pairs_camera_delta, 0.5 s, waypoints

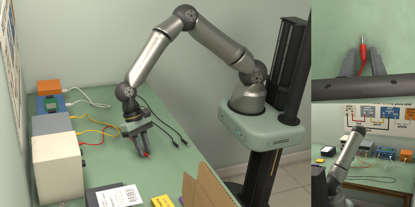R -41 171 1207, 28 95 15, -70 31 -64, 23. Base. Camera 743, 4 -88 -48

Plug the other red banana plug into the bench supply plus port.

position x=+0 y=+1 z=+0 rotation rx=+0.5 ry=-0.1 rz=+0.2 grip=-23
